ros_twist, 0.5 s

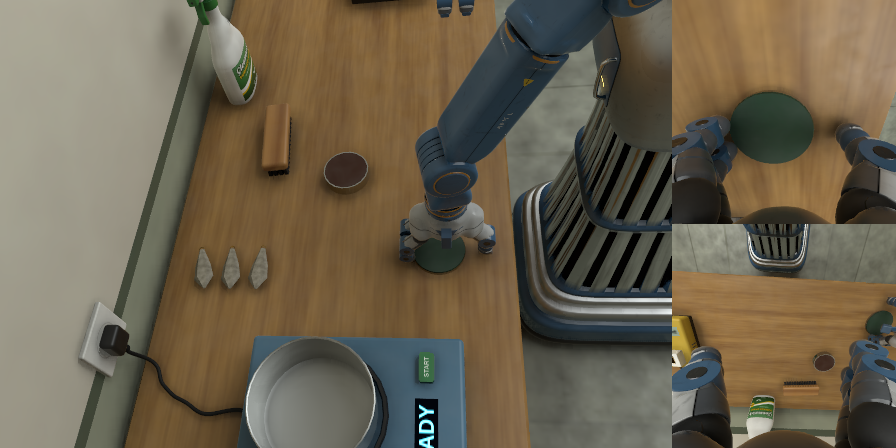R 442 69 285, 0 0 -100, 0 100 0, 115, tips 0 -72 116, 15 70 117, -15 70 117. L 462 389 23, 1 0 -100, -100 0 -1, 98, tips 0 61 116, 15 -60 117, -15 -60 117. Camera 457 861 868, 18 -51 -84, -98 -8 -17

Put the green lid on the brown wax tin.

right_twist: {linear: {x: 0.000, y: 0.000, z: 0.000}, angular: {x: 0.00, y: 0.00, z: 0.00}}
right_gripper: {position: 0.115}
right_thumb: {thumb_x: 0.000, thumb_y: 0.000, thumb_z: 0.000}
right_index: {index_x: 0.000, index_y: 0.000, index_z: 0.000}
right_middle: {middle_x: 0.000, middle_y: 0.000, middle_z: 0.000}
left_twist: {linear: {x: -0.159, y: 0.000, z: 0.000}, angular: {x: 0.00, y: 0.00, z: 0.00}}
left_gripper: {position: 0.098}
left_thumb: {thumb_x: 0.000, thumb_y: 0.000, thumb_z: 0.000}
left_index: {index_x: 0.000, index_y: 0.000, index_z: 0.000}
left_middle: {middle_x: 0.000, middle_y: 0.000, middle_z: 0.000}
